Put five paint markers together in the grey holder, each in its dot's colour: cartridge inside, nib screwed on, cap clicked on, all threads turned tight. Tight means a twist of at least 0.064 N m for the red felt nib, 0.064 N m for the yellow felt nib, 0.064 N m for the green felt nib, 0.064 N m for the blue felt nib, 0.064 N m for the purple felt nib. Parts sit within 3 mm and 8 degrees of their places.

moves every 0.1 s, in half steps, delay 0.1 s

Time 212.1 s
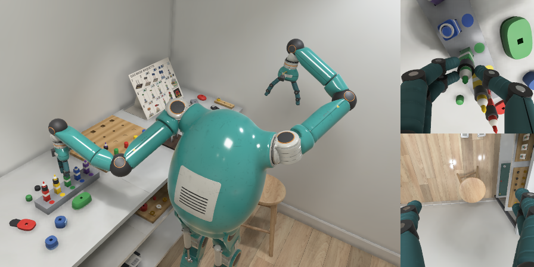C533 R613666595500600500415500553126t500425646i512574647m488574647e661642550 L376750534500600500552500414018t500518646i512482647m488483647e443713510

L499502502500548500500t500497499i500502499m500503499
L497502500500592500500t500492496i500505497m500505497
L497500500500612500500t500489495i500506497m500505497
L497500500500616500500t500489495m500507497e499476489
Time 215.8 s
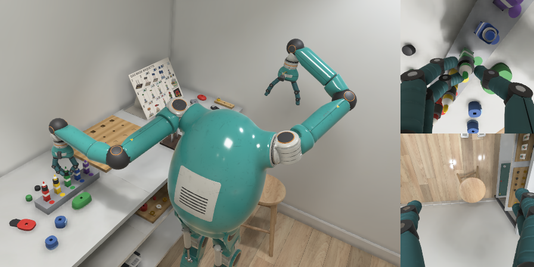C533 R613666595500600500415500553126t500425646i512574647m488574647e661642550 L376749535500600500600500499019t500519645i512478647m488487645e443696502

L502444501501492498500t500503500i500500499e496480499
L503436510501476498500t500502500i500501500m500495501e491486505
L505438519500460500500e487490510
L506462531500456500500e487498513
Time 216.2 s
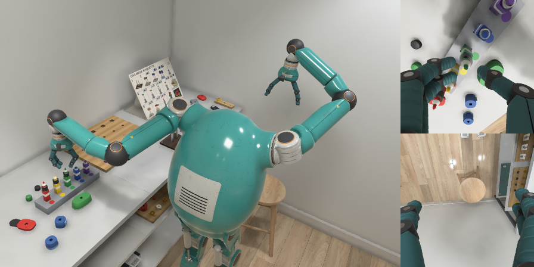C533 R613666595500600500415500553126t500425646i512574647m488574647e661642550 L377736536500600500599500512029t500523645i512477647m488477646e441693503

L509490540498454499500e486510517
L513510561498438499500e483524525
L516522576500418500500e479534532
L516526582500406500500e480540538
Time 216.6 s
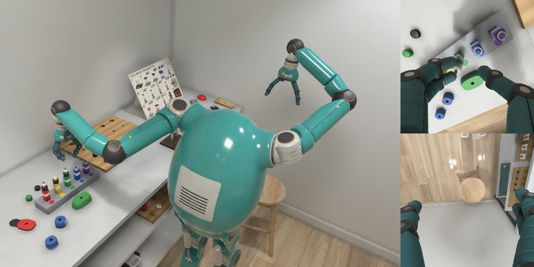C533 R613666595500600500415500553126t500425646i512574647m488574647e661642550 L379735548500600500585500553029t500524645i512477647m488477646e437697508

L518524583498402499500e478544544
L518524581498400499500e479544549
L517524578500400500500e482546552
L517524578499402502500e483532548
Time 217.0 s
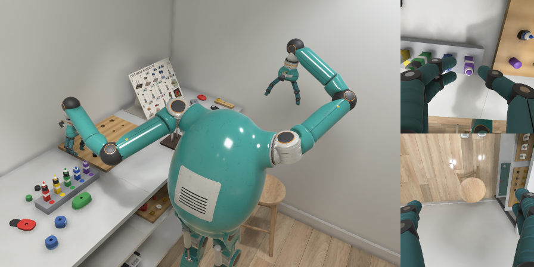C533 R613666595500600500415500553126t500425646i512574647m488574647e661642550 L383740566500600500527500596029t500524645i512477647m488477646e433707518

L516526579500402500500e480508538
L516530582500404500500e475492534
L518536586500404500500e474490538
L518544583500414500500e478500544
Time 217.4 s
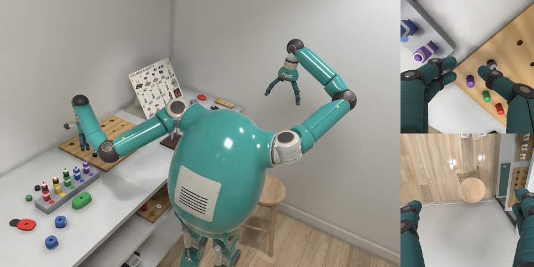C533 R613666595500600500415500553126t500425646i512574647m488574647e661642550 L387747584500600500456500590029t500524645i512477647m488477646e428707527

L517548575500430500500e487520548
L512544553500458500500
L504538527500482500500
L503524510
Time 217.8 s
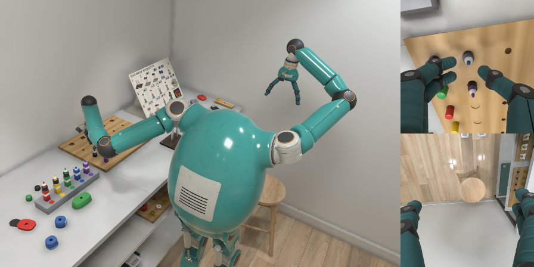C533 R613666595500600500415500553126t500425646i512574647m488574647e661642550 L390757598500600499422501563029t500524645i512477647m488477646e426712535

hold
hold
hold
L497512498
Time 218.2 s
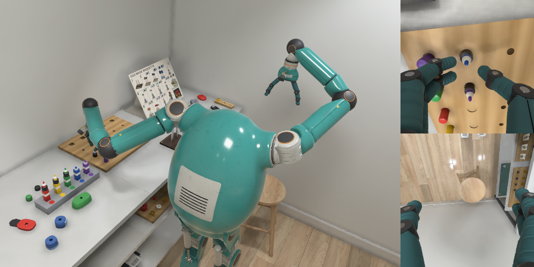C533 R613666595500600500415500553126t500425646i512574647m488574647e661642550 L390759598500600500422500562029t500524645i512477647m488477646e426712535

L497526498
L498538499
L500544500
L500536500
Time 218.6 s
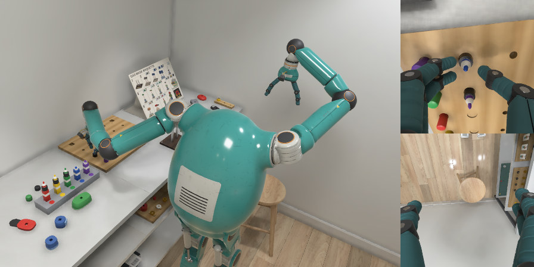C533 R613666595500600500415500553126t500425646i512574647m488574647e661642550 L390765598500600499422500562029t500524645i512477647m488477646e428715535

L500526500
hold
L500504500
hold
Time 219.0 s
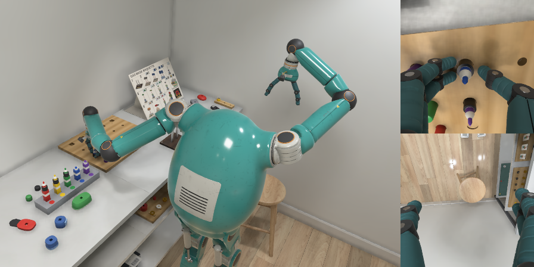C533 R613666595500600500415500553126t500425646i512574647m488574647e661642550 L389770598500600500422500562029t500524645i512477647m488477646e428716535

hold
L501500498t500496500i500504500m500503500
Li500505500m500504500
L501502498t500496500i500505500
Lt500496500i500505500m500504500
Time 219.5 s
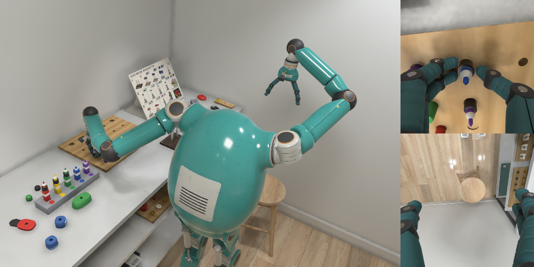C533 R613666595500600500415500553126t500425646i512574647m488574647e661642550 L390770598500600500422500562022t500520645i512481647m488480646e428716535

L500500500t500496500i500505500m500504500
L500496500t500496500i500505500m500504500
L500482497t500501500i500501500m500504500
L499464492500496500500t500498499i500503499m500501500e497490495
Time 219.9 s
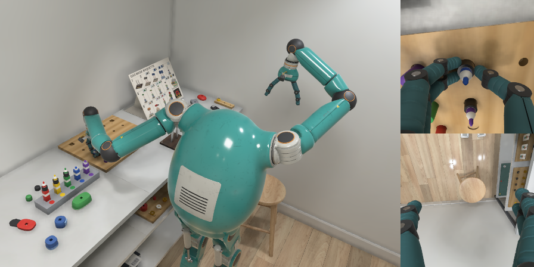C533 R613666595500600499415500553126t500425646i512574647m488574647e661642550 L390769598500600499422500562017t500518646i512484647m488483647e428716535

L497446472501474498500t500492497i500506497m500504498e503490480
L493438451501450498500t500487495i500509496m500507497e505480465
L490444438498424499500t500486495i500510496m500508497e503464454
L493454435497406498500m500508497e510476459
